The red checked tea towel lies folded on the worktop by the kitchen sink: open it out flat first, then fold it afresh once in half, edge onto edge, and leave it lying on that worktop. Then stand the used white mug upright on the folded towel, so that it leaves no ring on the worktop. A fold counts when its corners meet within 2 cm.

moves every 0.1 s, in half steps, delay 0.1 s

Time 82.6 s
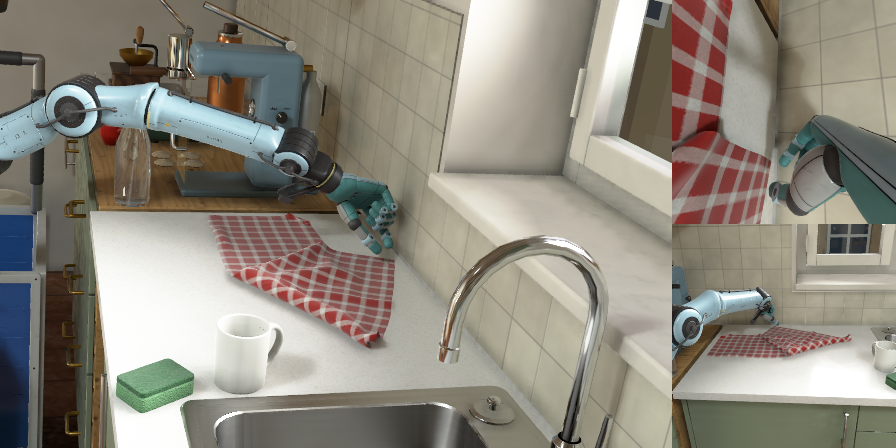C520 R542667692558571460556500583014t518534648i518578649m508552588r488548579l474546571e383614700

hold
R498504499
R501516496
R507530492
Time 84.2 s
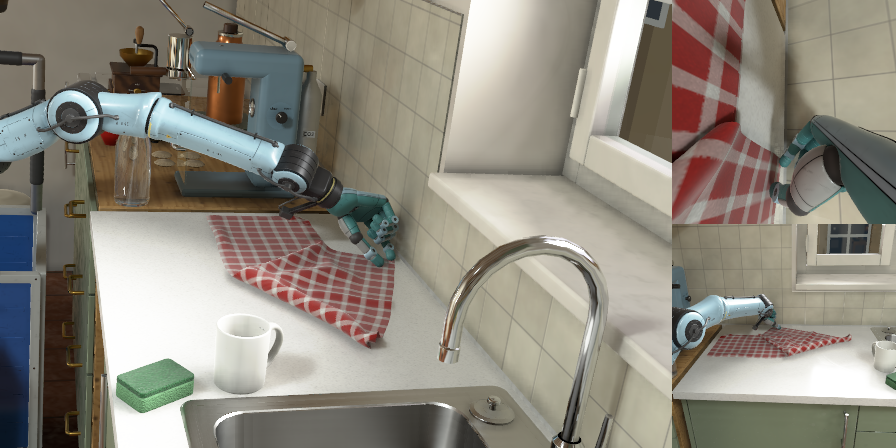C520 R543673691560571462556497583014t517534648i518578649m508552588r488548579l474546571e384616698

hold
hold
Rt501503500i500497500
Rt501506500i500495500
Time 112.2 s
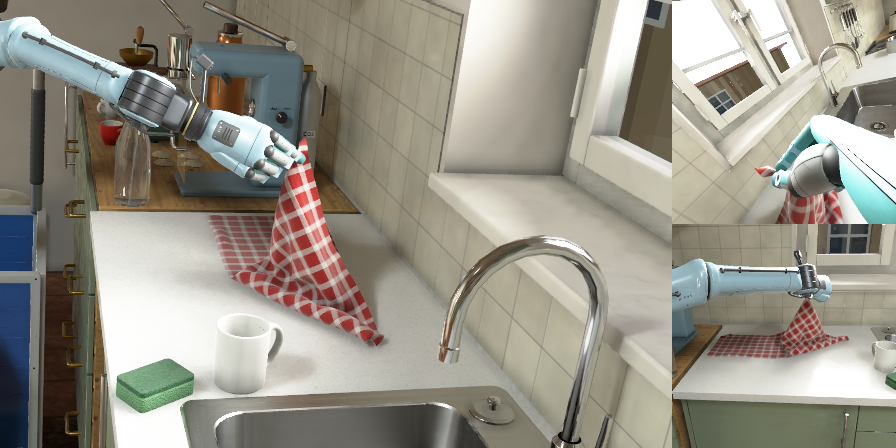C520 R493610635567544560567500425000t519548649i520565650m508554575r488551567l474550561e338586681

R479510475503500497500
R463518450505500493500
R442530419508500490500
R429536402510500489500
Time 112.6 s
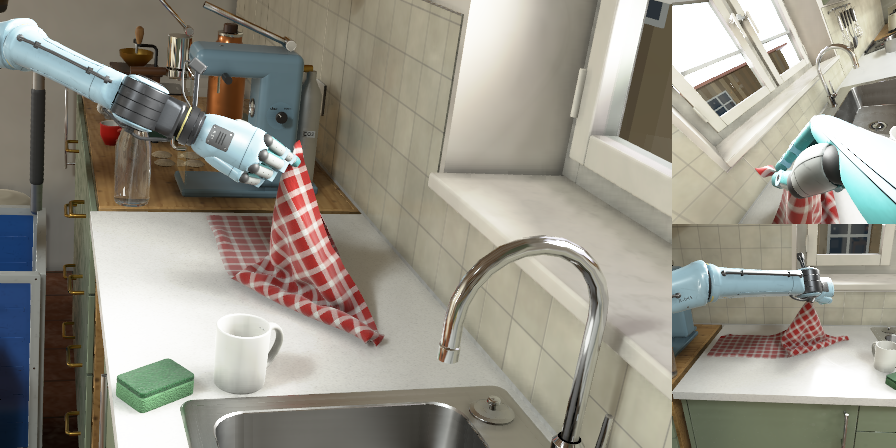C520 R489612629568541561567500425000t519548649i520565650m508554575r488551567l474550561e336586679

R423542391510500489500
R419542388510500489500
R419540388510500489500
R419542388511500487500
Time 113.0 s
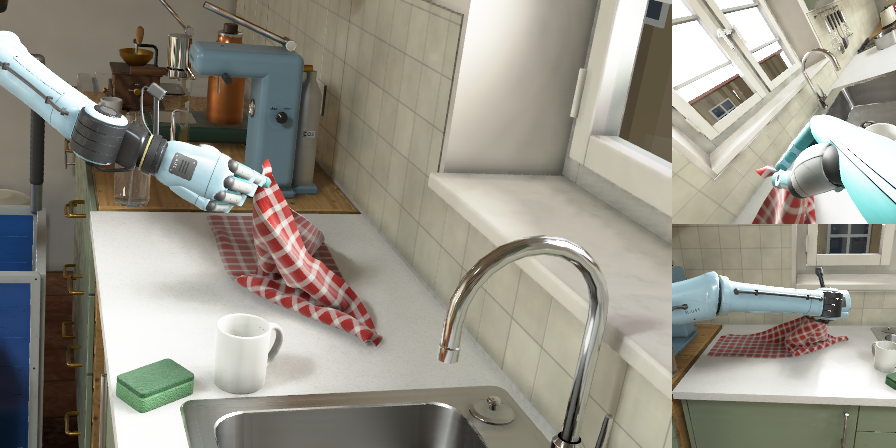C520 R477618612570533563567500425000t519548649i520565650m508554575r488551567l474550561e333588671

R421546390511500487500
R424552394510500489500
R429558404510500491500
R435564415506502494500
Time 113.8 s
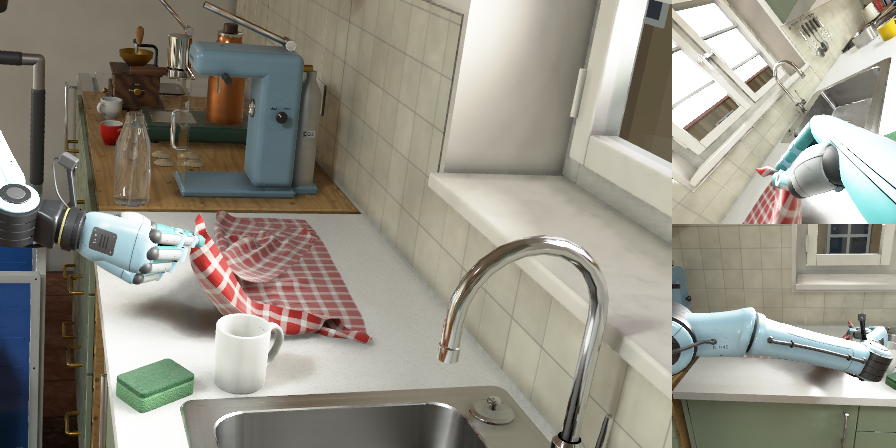C520 R456635584574522564566500425000t518548649i520565650m508554575r488551567l474550561e331596656

R443580435503502497500
R447578436503502497500
R453570442503502497500
R461556454503502497500
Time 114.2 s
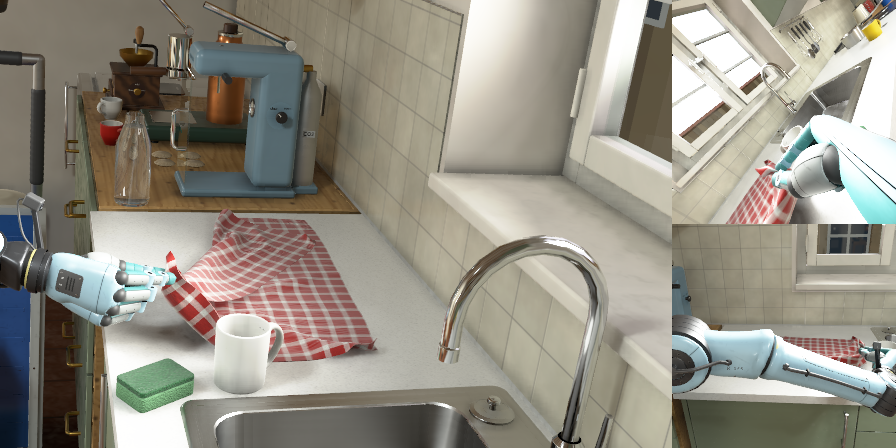C520 R447648573575519563565500424000t518548649i520565650m508554575r488551567l474550561e330603646

R474536471
R486516486
hold
hold
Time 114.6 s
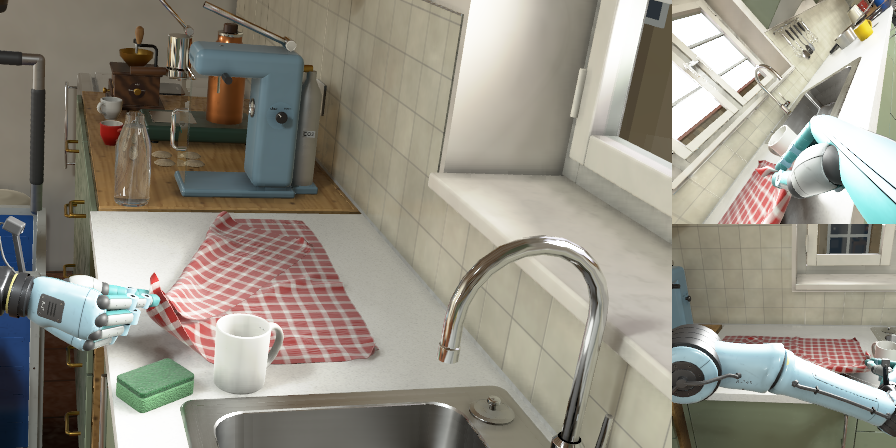C520 R444653569576517563564500423000t518548649i520565650m508554575r488551567l474550561e329605643

R496502499
hold
hold
hold
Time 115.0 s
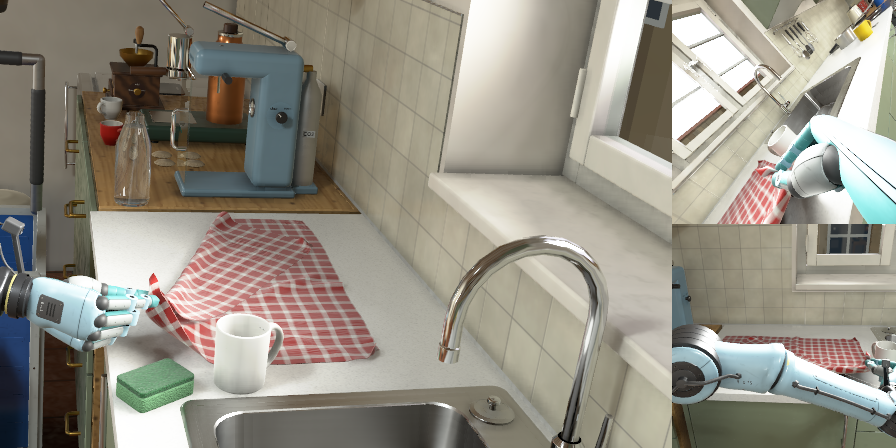C520 R444653569576518563564500423000t518548649i520565650m508554575r488551567l474550561e329605643

hold
R487516495504500495500
R474532490507498492500
R462548486511496487500
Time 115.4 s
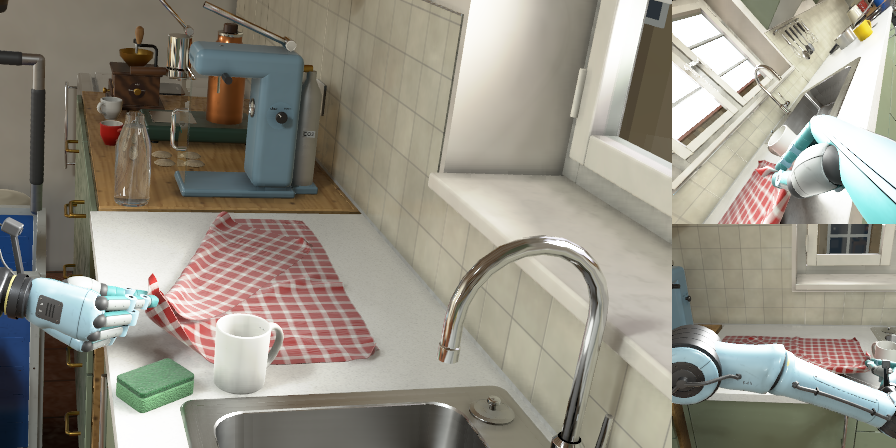C520 R442654569576516563564500423000t518548649i520565650m508554575r488551567l474550561e329606642

R460552488511494487500
R460548488511496487500
R464544487510496489500
R476532491
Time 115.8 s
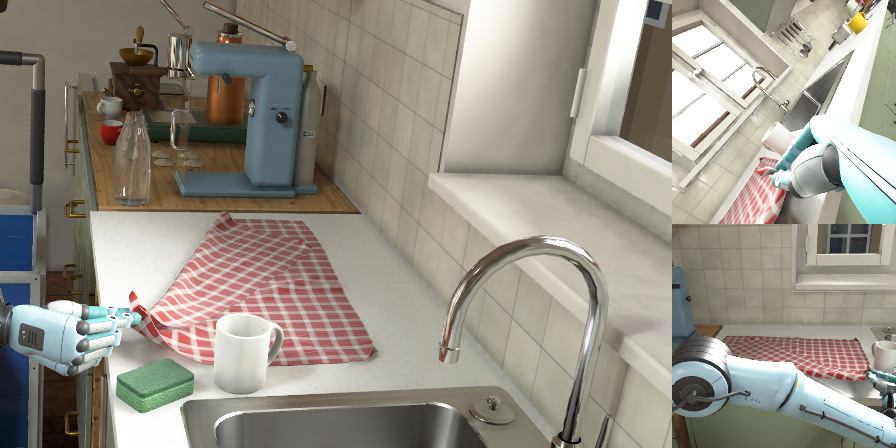C520 R437661567575507566566500425000t518548649i520565650m508554575r488551567l474550561e328610638

R487518495504498495500
hold
hold
hold
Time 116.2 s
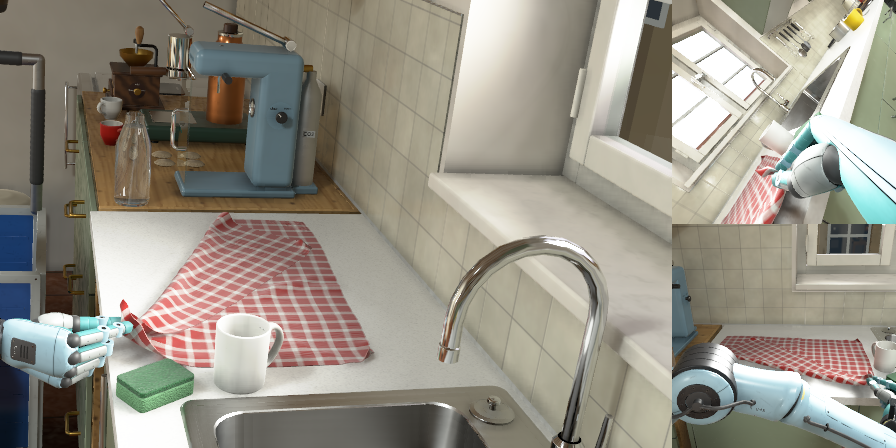C520 R435663566575504566567500425000t518548649i520565650m508554575r488551567l474550561e328613636

hold
Rt500511496i501487496m500500501r500500501l500500501
Rt500499499i499499499m500499506r500497503l501499502
Rt499486499i498513499m500501508r500498506l501499505
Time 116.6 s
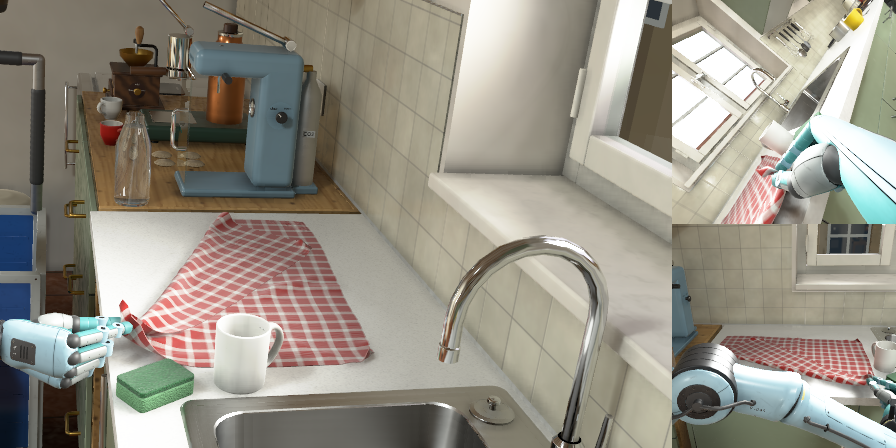C520 R435664566575504567567500425000t518547649i519565650m508553577r488550568l474549562e328613636

Rt500482499i498522500m500499511r500498510l501498505
Rt500483500i499517499m500498506
Rt500492500m499499505r500500505l500499502
Ri500500499l500500502
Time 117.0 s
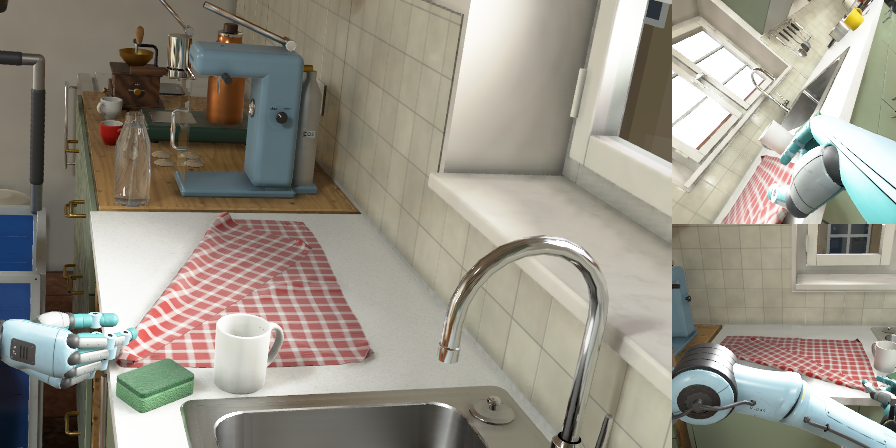C520 R435664566575504566567500425021t518529648i518583649m508552587r488548577l475547567e328613636

Rl500500502
Rl500500502
Rl500500502
hold
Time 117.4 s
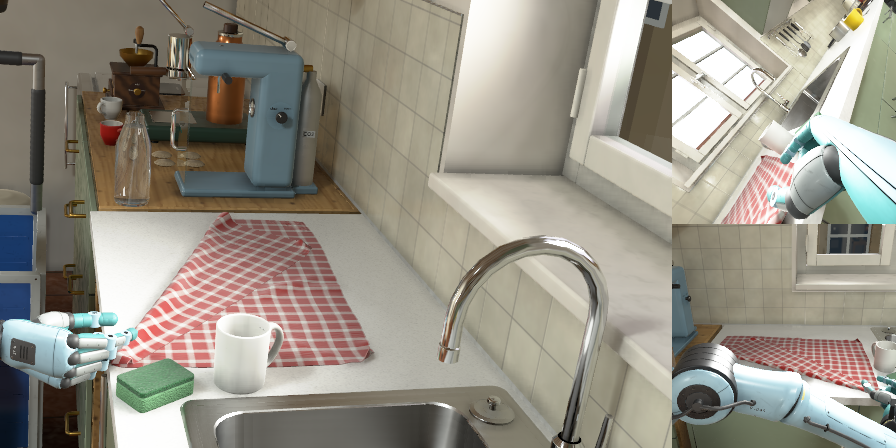C520 R435664566575504566567500425022t518528648i518583649m507552588r488548578l474547569e328613636

hold
R495470509494498506500t500503500i500498500l501499501
R495442519487496512500t500504500i500496500
R502416541479490518500
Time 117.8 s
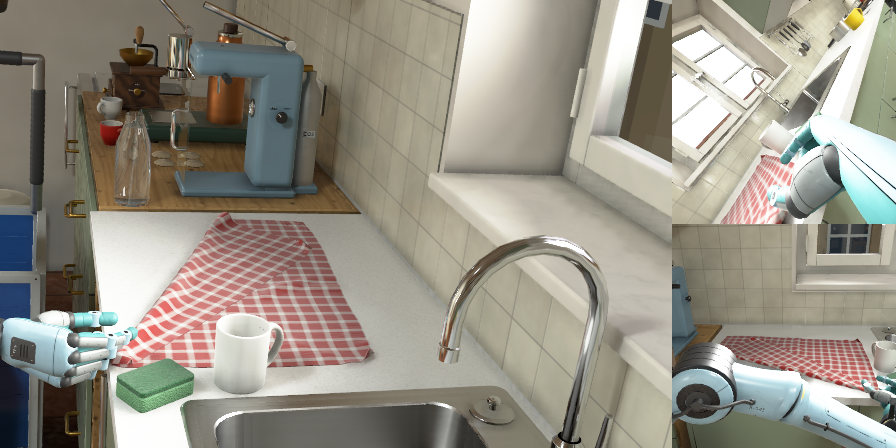C520 R435662567574506567567500426020t518530648i518582649m507552588r488548578l475547571e328612636

R512418560475486523500t500501500i499500500
R532438582470480523500t501508499i501494499m500500499r500500499l500500499
R547456600467478522500t500501500i499500500m500499500r500499500l501500500
R559474613465474521500t500502500i500498500r499500500l500500501
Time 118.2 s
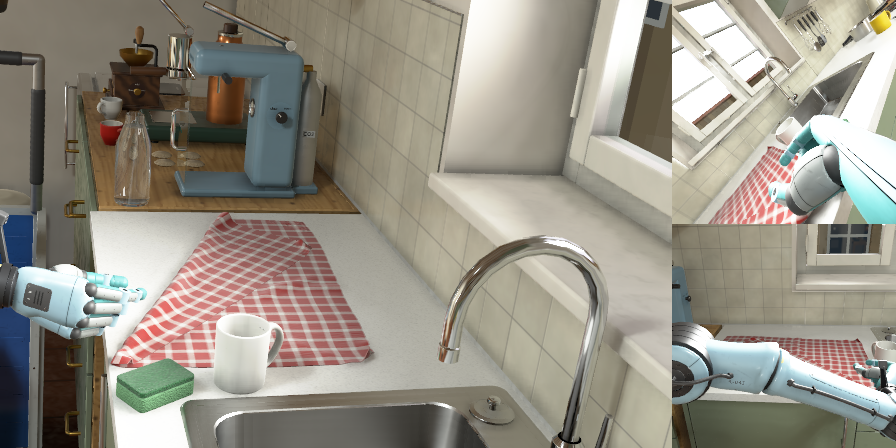C520 R438650579565526571574498433011t518536648i519578649m507552588r488548578l475546570e327601647

R562482616465472521500t499497501i499501501m500500501r500500501l500500501
R563484619463472521500
R565484619463472521500t500498500
R565484621463472521500
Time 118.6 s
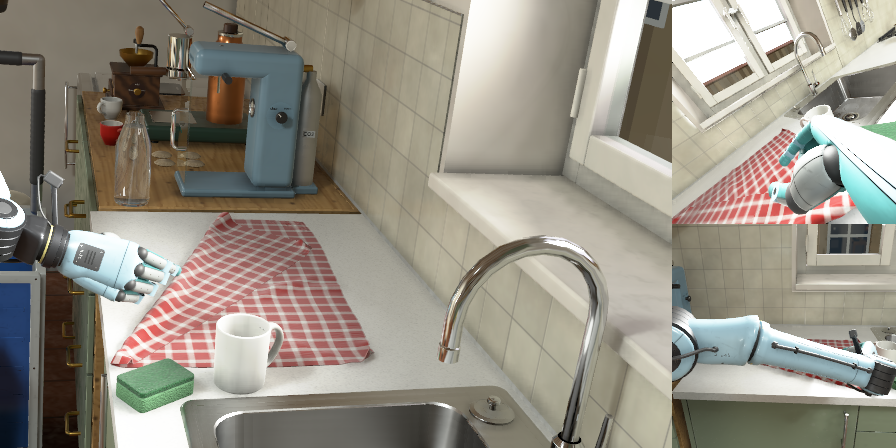C520 R448648598550548572584494446015t518533648i518580650m507552588r488548579l475546571e330596657

R565486621465472521500
R565484621465472521500
R565484621465474521500
R566486622465474521500
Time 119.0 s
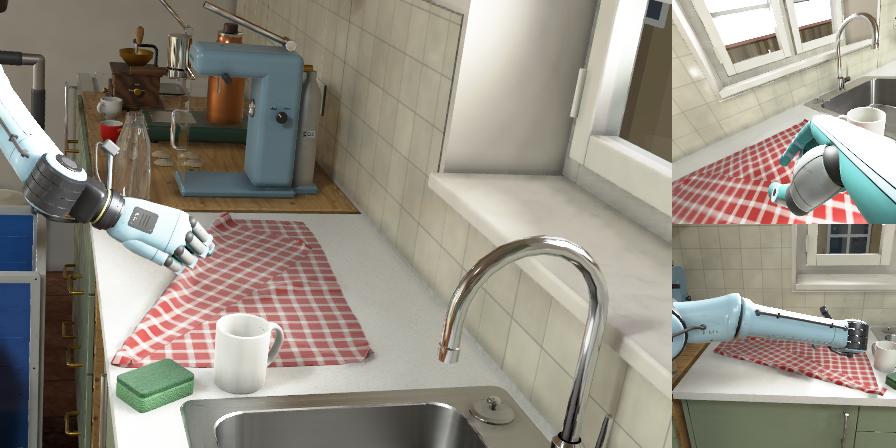C520 R459646618532567567592496460015t518533648i518579650m507552589r488548579l475546571e334592666

R566488624463474519500
R568494625462472516500
R567502626464472512500
R568508629463470508500
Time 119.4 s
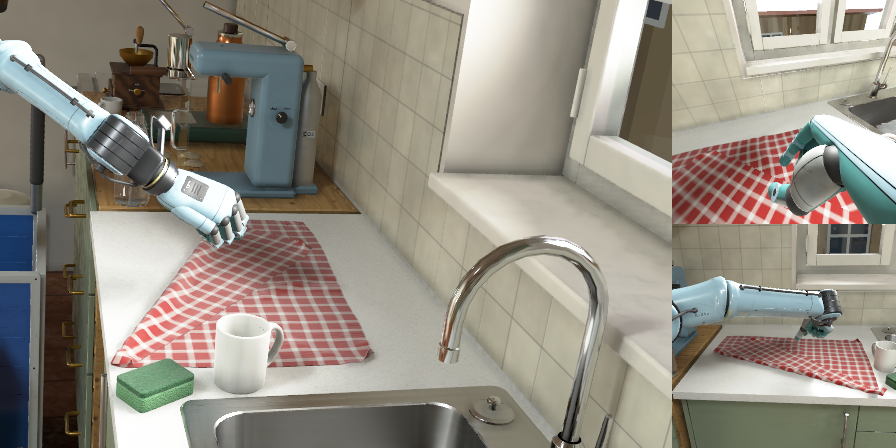C520 R469646638515582555597499476015t518533648i518579650m507552589r488548579l475546571e340591674

R567516631463470503500
R569520633461468501500
R569522633462470499500
R569524633462470499500
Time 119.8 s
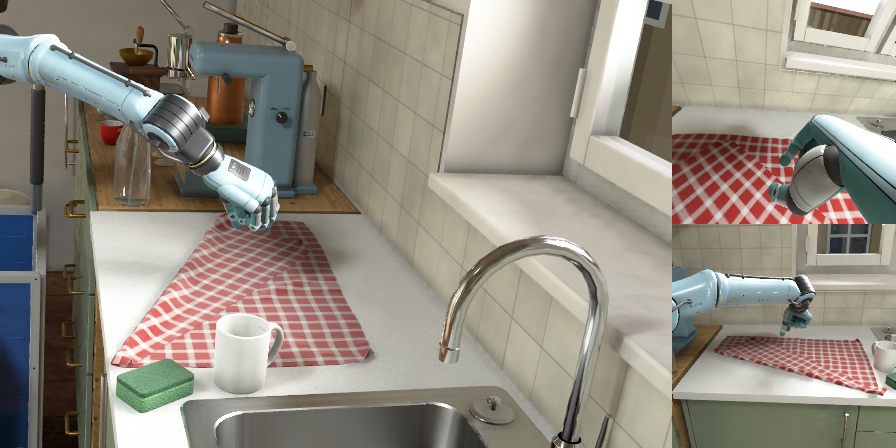C520 R479649656506591540600498491015t518533648i518579650m507552589r488548579l475546571e345591681

R567526633462470499500
R567528633462468499500
R566530635464468500500
R561538631464470500500
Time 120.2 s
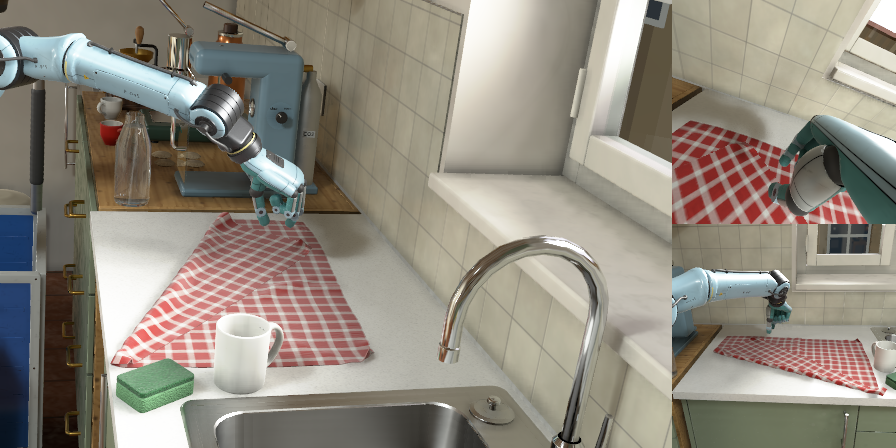C520 R490653676500598520600498509015t518533648i518579650m507552589r488548579l475546571e352592689

R553550624468472499500
R538554601475478497500
R526550575482484496500
R511534545
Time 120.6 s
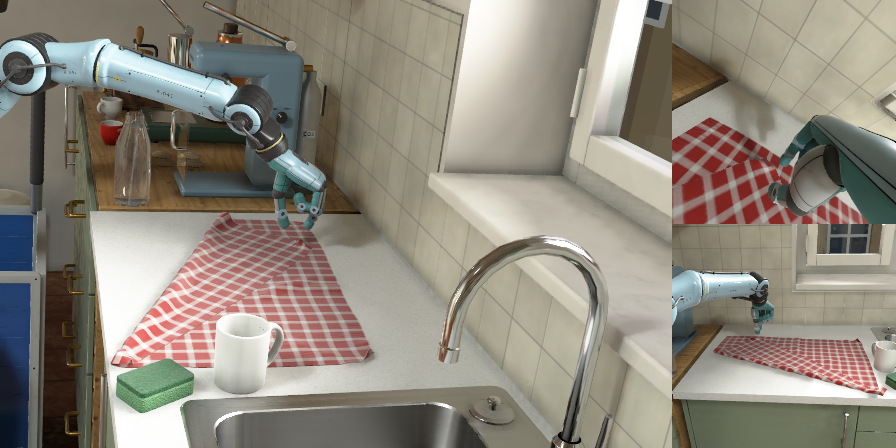C520 R499662696499600502597501525015t518533648i518579650m507552589r488548579l475546571e360596699

hold
hold
hold
R498500499500498500500
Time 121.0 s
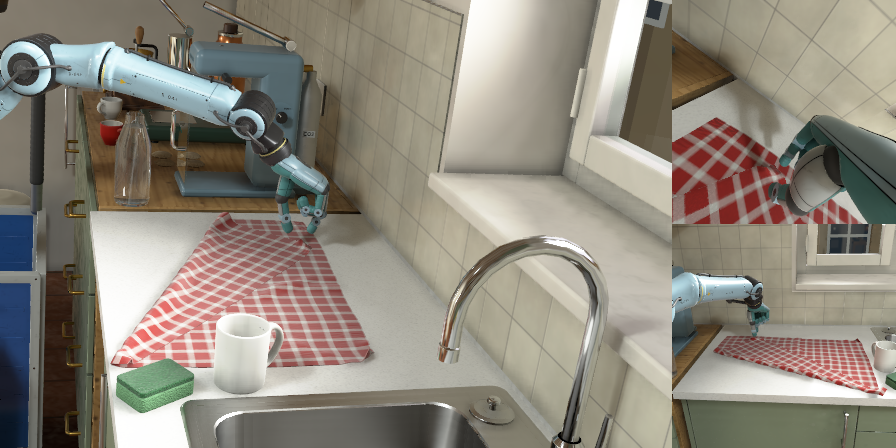C520 R500664699500600500596500527015t518533648i518579650m507552589r488548579l475546571e361596700

hold
hold
hold
R498518499
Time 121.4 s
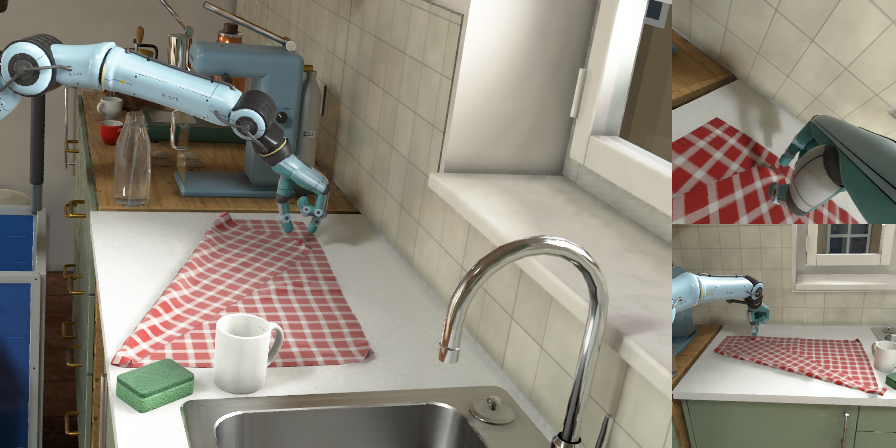C520 R500664699500600500596500527015t518533648i518579650m507552589r488548579l475546571e361596700

R502534501500498500500
R502544501
R502540501
R500530500500498500500
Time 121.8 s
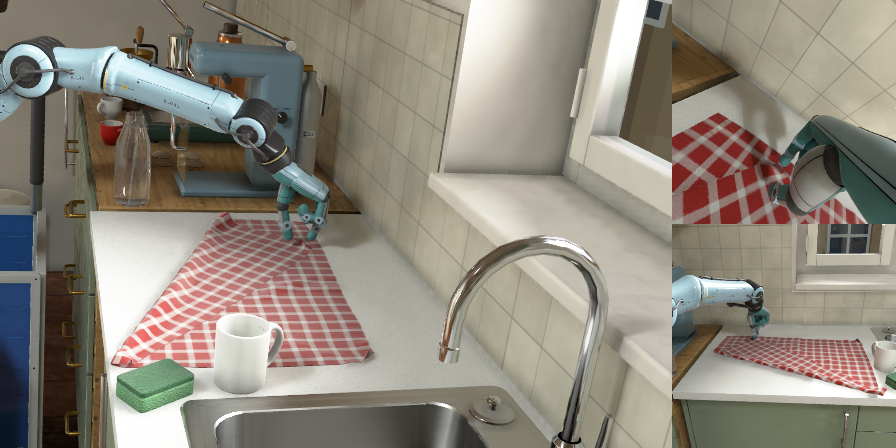C520 R500669699500600500596501528015t518533648i518579650m507552589r488548579l475546571e362598700

R498524499
hold
hold
R498502499
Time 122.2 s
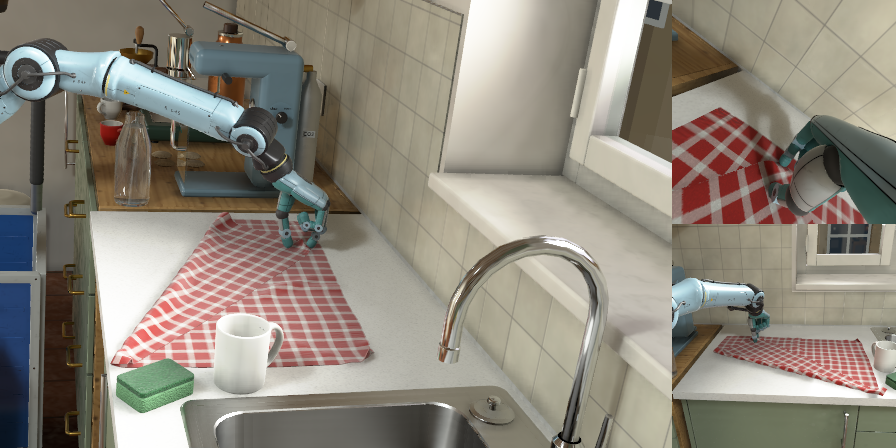C520 R501672699499600500596501529015t518533648i518579650m507552589r488548579l475546571e363598700

Ri500499499
hold
hold
Rt500504500i500497500
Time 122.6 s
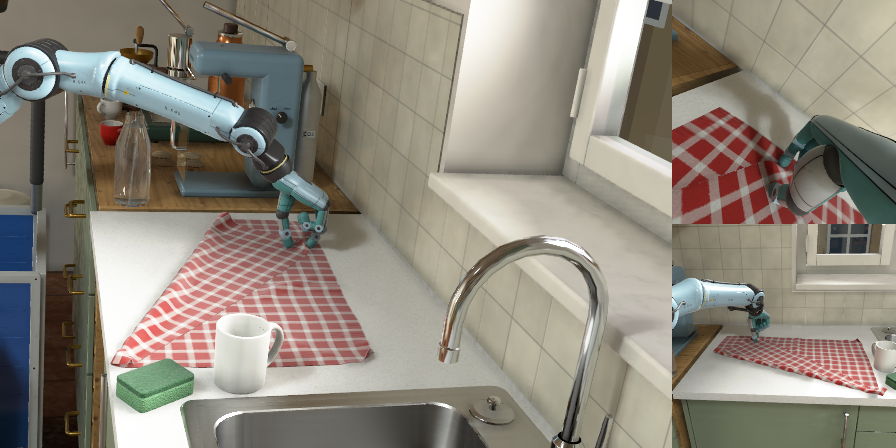C520 R501672699499600500596501529015t518533648i518579649m507552589r488548579l475546571e363598700

Rt500505500
R498502499t500505500i500497500
Rt500505500i500496500
Rt500505500
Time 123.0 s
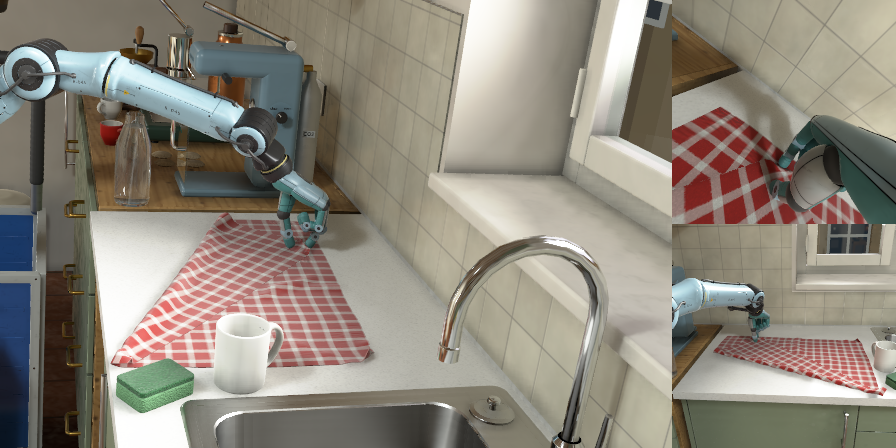C520 R501672699499600500596501529009t518537648i518576649m507552589r488548579l475546571e363598700

Rt500505500i500496500
Rt500505500i500496500
Rt500506499i500496500
Rt500506499i501495500
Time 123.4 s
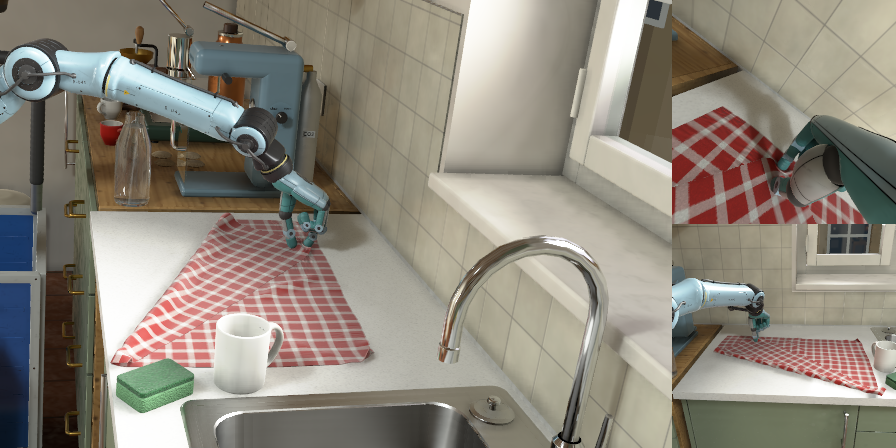C520 R501672699499600500596501529002t518542649i519572649m507552589r488548579l475546571e363598700

Rt500506500i501495500
Ri501495500
Rt500504500i500494500
Rt500506500i500494500
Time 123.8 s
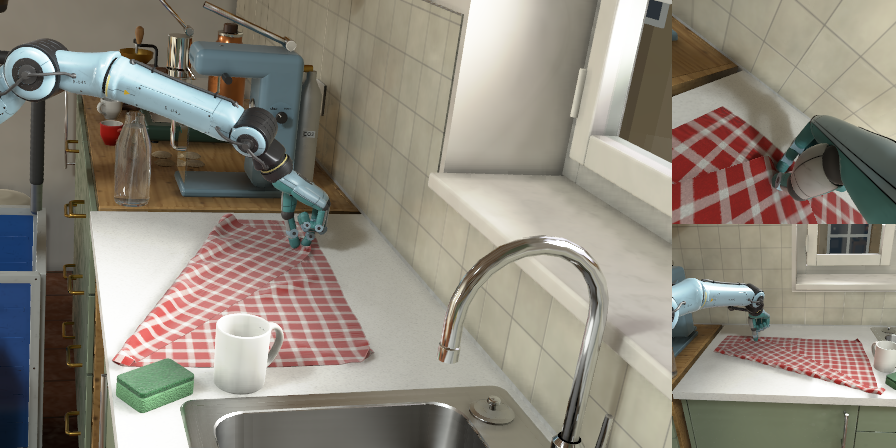C520 R501672699499600500596501529000t518547649i519566650m507552589r488548579l475546571e363598700

Rt500507499i501493499
Rt500508499i501492498
Rt500507498m500500499r500500499l500500499
Rt501512496i502489497m500500497r500500497l500500498
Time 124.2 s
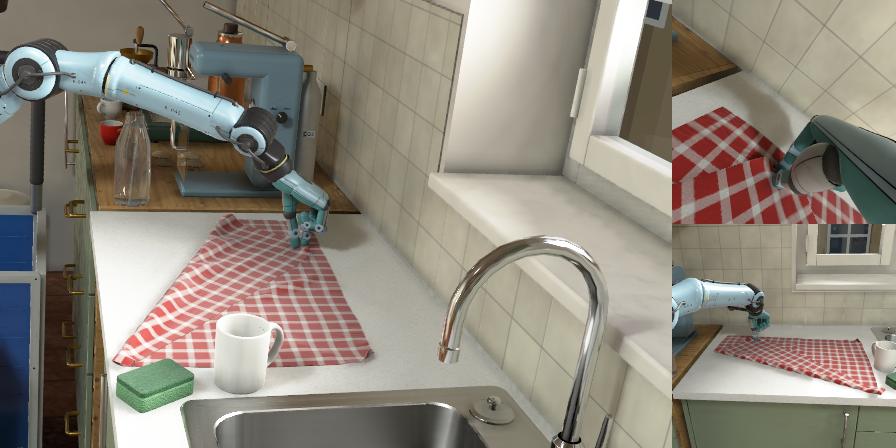C520 R501672699499600500596501529000t518548650i519564650m507552589r488548579l475546571e363598700

Rt501516494i502485495m500500496r500500496l501500497
Rm500500496r500500496l501501497
Rm500500496r500500496l501501497
Rm500500496l501501497
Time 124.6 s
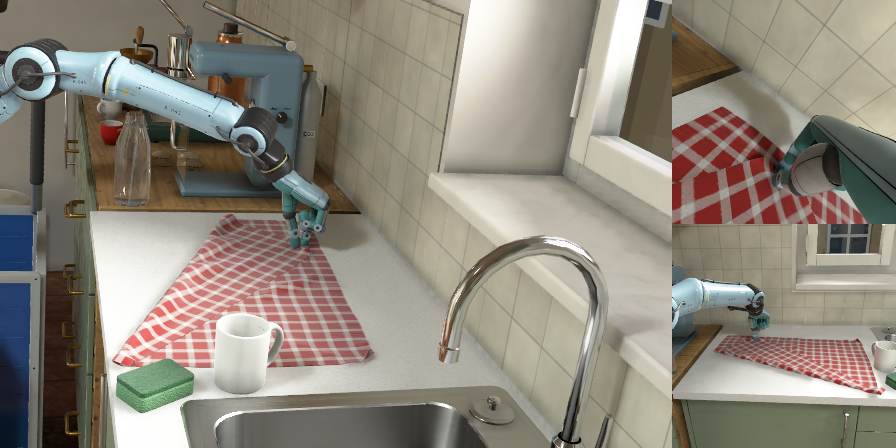C520 R501672699499600500596501529000t518548649i519564650m507552583r489548574l475547567e363598700

Rm500500496r500500497l500501497
Rm500500496r500501497l500500497
Rm500500496r500501497l500500497
Rm501500497r500501497l500501497
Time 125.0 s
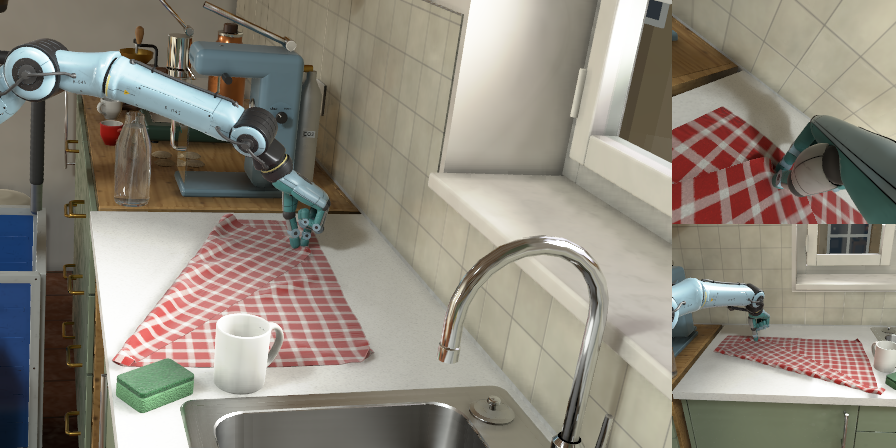C520 R501672699499600500596501529000t518548649i519564650m507552578r489548570l475548563e363598700

Rm500501497r499501497
Rm500501498r499501498
Rm500501498r499502499l500501499
Rr500502499
